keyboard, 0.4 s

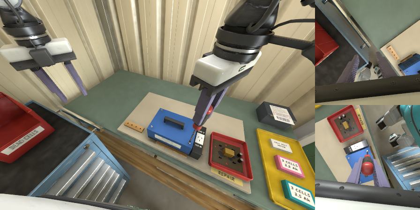R 125 231 185, 0 100 0, -82 0 -57, 29. L -301 241 294, 0 100 0, 82 0 57, 53. Base. Head 8 45. Camera 497, 0 71 71, 100 0 0

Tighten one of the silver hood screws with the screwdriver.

R> d1 w1 q50 x29
